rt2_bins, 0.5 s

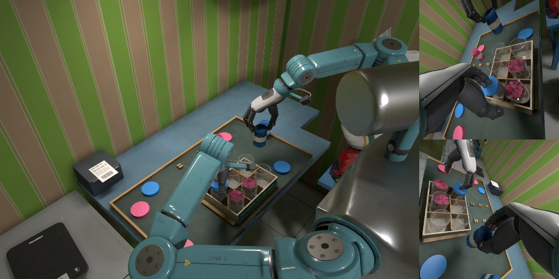R 486 -150 186, 0 -1 -100, 70 71 0, 39, tips 15 19 124, 22 73 125, 4 73 125. L 450 88 122, -11 10 -99, -70 70 14, 64, tips 15 -7 124, 21 -86 125, 4 -86 125. Base. Camera 35 558 824, 53 -55 -64, -73 -68 -2

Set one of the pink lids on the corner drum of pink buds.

0 126 185 137 128 127 128 191 128 128 128 128 128 128 128 128 128 123 176 147 120 119 137 79 128 128 128 128 129 128 128 128 128 128 128 128
